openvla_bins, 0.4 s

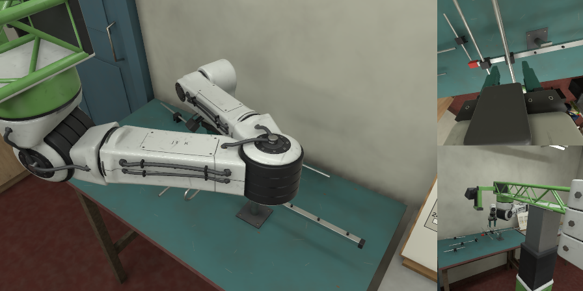R 11 10 1001, 6 75 66, 77 38 -51, 50. Base. Camera 1656, -5 -76 -65

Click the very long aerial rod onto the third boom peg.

156 110 137 131 169 164 137 128 128 128
